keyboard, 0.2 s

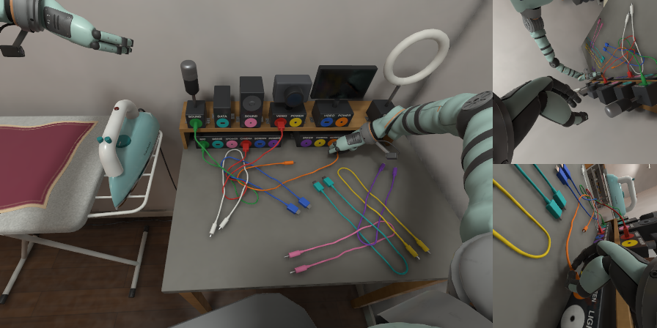R 317 589 510, -4 94 33, -99 0 -11, 0, tips 15 29 91, 16 44 92, 5 37 56. L -237 225 463, 45 53 72, -85 0 53, 20, tips 13 -23 105, 18 -55 105, 4 -56 105. Base. Head -19 46. Camera 605, 3 79 61, 100 -3 0

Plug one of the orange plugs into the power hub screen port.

R> f1 w4
